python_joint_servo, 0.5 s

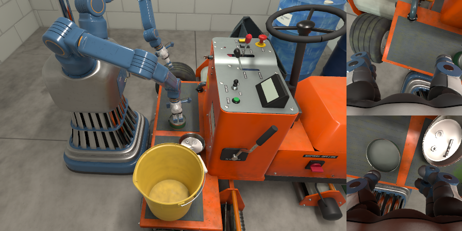R joints 20 88 24 86 79 -39 -25, 477 -80 150, 11 2 -99, 19 -98 0, 66, tips 0 -56 116, 15 34 117, -15 32 118. L joints 56 62 27 125 26 -50 28, 404 312 256, 44 16 -88, 34 -94 0, 115, tips 0 72 116, 15 -71 117, -15 -70 117. Torso joints 20. Camera 496 -996 1073, -3 70 -71, 100 5 0
right.servo_j([0.355, 1.535, 0.412, 1.500, 1.373, -0.689, -0.433])
right.gripper.move(0.066)
right.move_thumb(0.000, -0.056, 0.116)
right.move_index(0.015, 0.034, 0.117)
right.move_middle(-0.015, 0.032, 0.118)
left.servo_j([0.985, 1.080, 0.473, 2.189, 0.460, -0.867, 0.488])
left.gripper.move(0.115)
left.move_thumb(0.000, 0.072, 0.116)
left.move_index(0.015, -0.071, 0.117)
left.move_middle(-0.015, -0.070, 0.117)
torso.move(0.020)

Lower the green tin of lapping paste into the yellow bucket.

right.gripper.move(0.050)
right.move_thumb(0.000, -0.047, 0.116)
right.move_index(0.015, 0.025, 0.117)
right.move_middle(-0.015, 0.022, 0.118)
left.servo_j([0.983, 1.083, 0.473, 2.188, 0.461, -0.869, 0.489])
left.move_thumb(0.000, 0.071, 0.116)
